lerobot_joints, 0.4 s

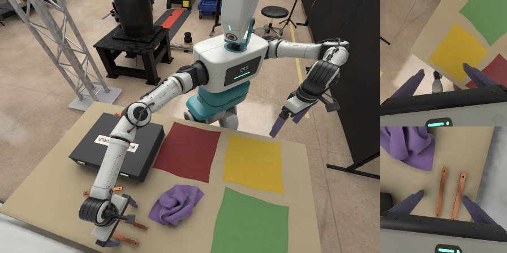R joints -67 113 25 35 -47 75 -84, 381 -732 14, 0 0 -100, 65 -76 -1, 128. L joints 109 9 -84 80 107 -102 74, 441 -7 217, 0 0 -100, 0 -100 0, 128. Torso joints 331. Base. Camera 612 -551 780, -53 30 -79, 51 86 -2
{"right_j1.pos": -67.5, "right_j2.pos": 113.5, "right_j3.pos": 25.0, "right_j4.pos": 34.7, "right_j5.pos": -47.3, "right_j6.pos": 74.9, "right_j7.pos": -83.6, "right_grip.pos": 100, "left_j1.pos": 109.1, "left_j2.pos": 8.8, "left_j3.pos": -83.9, "left_j4.pos": 80.0, "left_j5.pos": 107.4, "left_j6.pos": -101.7, "left_j7.pos": 74.1, "left_grip.pos": 100, "t1.pos": 331.1, "forward.pos": 0.0, "left.pos": 0.0, "turn_left.pos": 0.0}

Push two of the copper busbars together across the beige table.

{"right_j1.pos": -68.3, "right_j2.pos": 113.9, "right_j3.pos": 23.9, "right_j4.pos": 34.1, "right_j5.pos": -45.4, "right_j6.pos": 74.3, "right_j7.pos": -84.2, "right_grip.pos": 100, "left_j1.pos": 109.0, "left_j2.pos": 8.7, "left_j3.pos": -84.0, "left_j4.pos": 79.8, "left_j5.pos": 107.3, "left_j6.pos": -101.7, "left_j7.pos": 74.0, "left_grip.pos": 100, "t1.pos": 331.1, "forward.pos": 0.0, "left.pos": 0.0, "turn_left.pos": 0.0}
